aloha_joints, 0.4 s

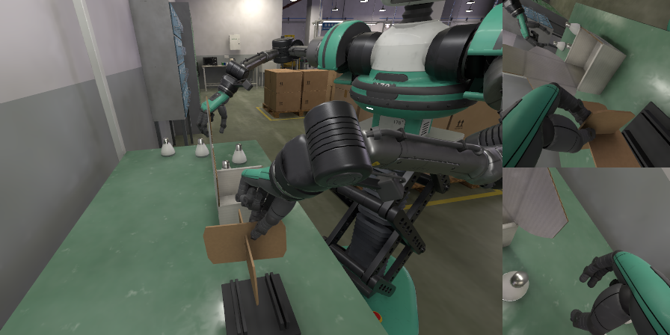R joints 36 95 -40 121 62 -50 38, 460 -392 165, 0 -9 -100, 100 0 0, 42, tips 15 18 124, 24 75 126, 6 75 125, -10 40 66, -21 39 59. L joints 65 23 -36 58 85 -89 -103, 615 125 158, 35 -19 -92, 44 90 -1, 0, tips 14 -41 124, 22 -52 125, 9 -53 124, -10 -42 56, -22 -42 51. Torso joints 266. Base. Camera 782 386 422, -47 -77 -44, -85 53 -2
[1.133, 0.395, -0.636, 1.020, 1.478, -1.552, -1.806, 0.00, 0.014, -0.041, 0.124, 0.022, -0.052, 0.125, 0.009, -0.053, 0.124, -0.010, -0.042, 0.056, -0.022, -0.042, 0.051, 0.628, 1.660, -0.702, 2.104, 1.085, -0.873, 0.658, 0.44, 0.015, 0.018, 0.124, 0.024, 0.075, 0.126, 0.006, 0.075, 0.125, -0.010, 0.040, 0.066, -0.021, 0.039, 0.059, 0.266, 0.000, 0.000, 0.000]

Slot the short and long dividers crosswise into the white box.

[1.014, 0.448, -0.625, 1.424, 1.469, -1.538, -1.518, 0.00, 0.018, -0.070, 0.110, 0.020, -0.040, 0.119, 0.005, -0.040, 0.117, -0.010, -0.043, 0.056, -0.021, -0.041, 0.051, 0.601, 1.593, -0.703, 1.831, 1.094, -0.776, 0.404, 0.43, 0.015, 0.019, 0.124, 0.024, 0.075, 0.126, 0.006, 0.075, 0.125, -0.010, 0.040, 0.066, -0.022, 0.039, 0.059, 0.266, 0.000, 0.000, 0.000]
